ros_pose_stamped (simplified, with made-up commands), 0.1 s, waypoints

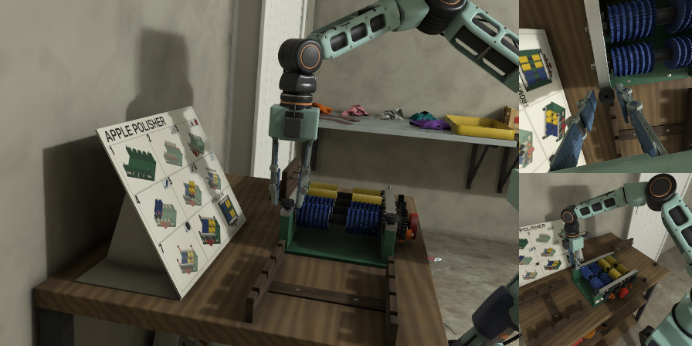R 592 157 117, 0 1 -100, -100 -8 0, 36. Base. Camera 473 1152 400, 17 -96 -23, -98 -20 7
pose: {position: {x: 0.5919, y: 0.1571, z: 0.1171}, orientation: {x: -0.734, y: 0.679, z: 0.001, w: 0.003}}
gripper: {position: 0.0361}
base: {forward: 0.0000, left: 0.0000, turn_left: 0.000}

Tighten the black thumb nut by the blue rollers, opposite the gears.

pose: {position: {x: 0.5917, y: 0.1576, z: 0.1168}, orientation: {x: -0.922, y: 0.388, z: 0.002, w: 0.003}}
base: {forward: -0.0005, left: -0.0004, turn_left: 0.000}
